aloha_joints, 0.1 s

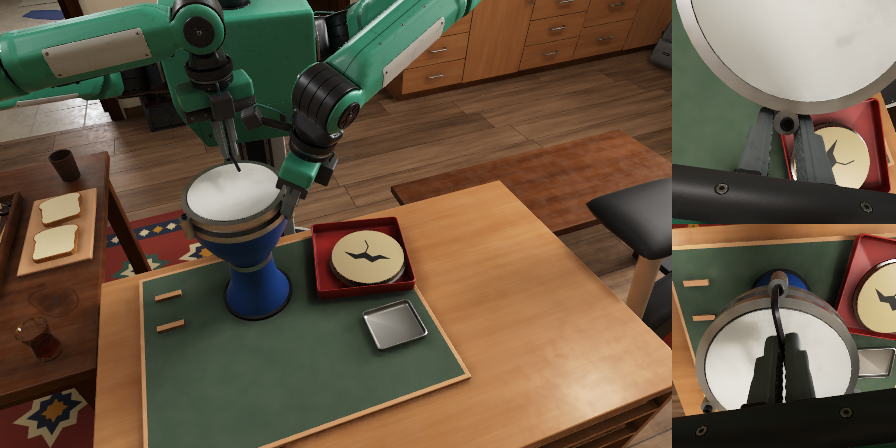R joints 112 28 -83 116 -65 96 -102, 425 -36 326, 0 0 -100, -22 98 0, 4. L joints 128 24 -122 99 -38 64 115, 530 49 270, -17 -30 -94, -88 47 1, 18. Torso joints 564. Base. Camera 1113 7 753, -72 14 -68, 23 97 -4
[2.241, 0.417, -2.137, 1.735, -0.659, 1.112, 2.007, 0.16, 1.959, 0.489, -1.453, 2.019, -1.129, 1.667, -1.789, 0.03, 0.564, 0.000, 0.000, 0.000]

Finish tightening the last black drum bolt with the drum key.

[2.241, 0.418, -2.137, 1.737, -0.660, 1.110, 2.006, 0.00, 1.945, 0.468, -1.431, 1.999, -1.134, 1.687, -1.903, 0.00, 0.564, 0.000, 0.000, 0.000]
